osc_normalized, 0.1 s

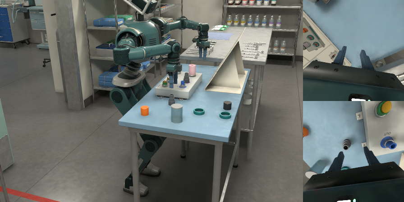R 342 -287 115, 0 1 -100, 0 100 1, 61. L 360 318 114, 0 -1 -100, -71 71 -1, 43. Base. Camera 886 -1916 728, -36 85 -38, 93 38 -3

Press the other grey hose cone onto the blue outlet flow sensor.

[-0.002, -0.055, -0.025, 0.000, 0.000, 0.000, -0.11, 0.000, 0.000, 0.000, 0.000, 0.000, 0.000, 0.22, 0.000, 0.000, 0.000]
